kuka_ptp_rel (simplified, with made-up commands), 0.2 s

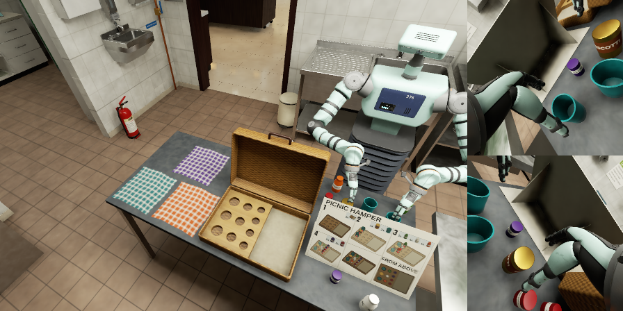R joints 41 29 -43 100 53 -89 64, 501 -73 947, -1 -1 -100, 94 33 -1, 81, tips 13 -10 103, 18 89 104, 3 90 105. L joints 32 37 -38 106 52 -85 62, 488 148 931, 0 0 -100, -97 26 0, 81, tips 13 10 103, 18 -89 104, 3 -90 105. Torso joints 348. Base. Camera 1397 -159 1944, -60 -38 -70, -50 87 -5

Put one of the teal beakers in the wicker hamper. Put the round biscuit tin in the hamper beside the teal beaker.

R: PTP_REL {A1 -0.27, A2 -2.52, A3 -2.03, A4 -5.58, A5 -4.19, A6 5.59, A7 -2.72}
L: PTP_REL {A1 -1.19, A2 -1.56, A3 -1.45, A4 -3.78, A5 -3.98, A6 4.90, A7 -2.21}
